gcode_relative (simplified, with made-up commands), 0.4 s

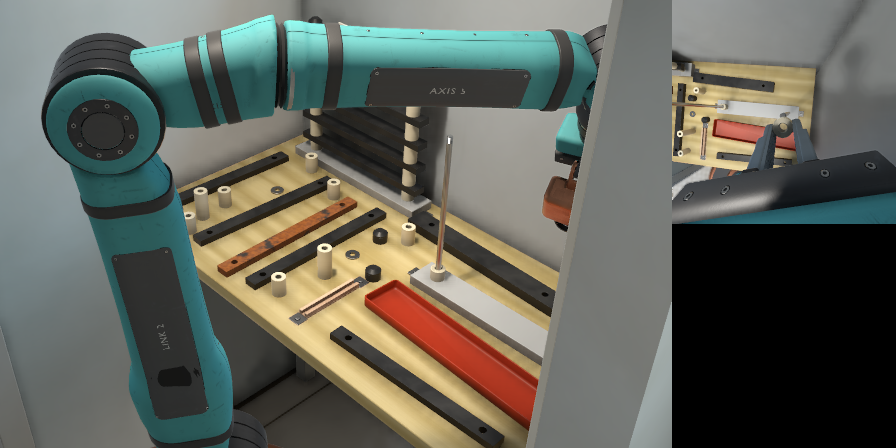R 521 -259 325, 34 10 -93, 28 -96 0, 24. Camera -393 -704 945, 57 59 -57, 72 -69 0

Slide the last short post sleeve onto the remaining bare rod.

G91 G1 X7.4 Y2.4 Z-11.7 A0.0 B0.0 C0.0 S0.0
